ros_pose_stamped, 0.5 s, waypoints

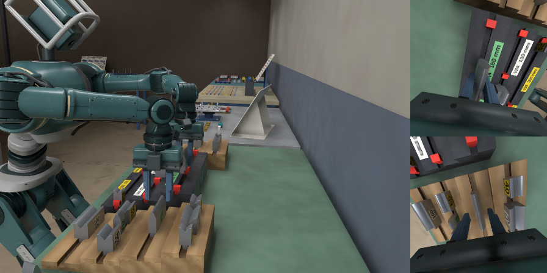R 470 -324 125, 0 0 -100, 100 0 0, 40. L 490 -70 134, -1 0 -100, -100 0 1, 20. Base. Camera 665 -1099 470, -11 96 -24, 99 11 3
right_pose: {position: {x: 0.4704, y: -0.3238, z: 0.1248}, orientation: {x: 0.706, y: 0.708, z: -0.002, w: 0.000}}
right_gripper: {position: 0.0398}
left_pose: {position: {x: 0.4903, y: -0.0704, z: 0.1337}, orientation: {x: 0.706, y: -0.708, z: -0.001, w: 0.002}}
left_gripper: {position: 0.0199}
base: {forward: 0.0000, left: 0.0000, turn_left: 0.000}

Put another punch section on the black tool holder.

right_pose: {position: {x: 0.4686, y: -0.3246, z: 0.1126}, orientation: {x: 0.706, y: 0.708, z: 0.002, w: 0.002}}
left_pose: {position: {x: 0.4896, y: -0.0681, z: 0.1265}, orientation: {x: 0.706, y: -0.708, z: -0.001, w: 0.002}}
left_gripper: {position: 0.0000}
base: {forward: -0.0002, left: 0.0000, turn_left: 0.000}
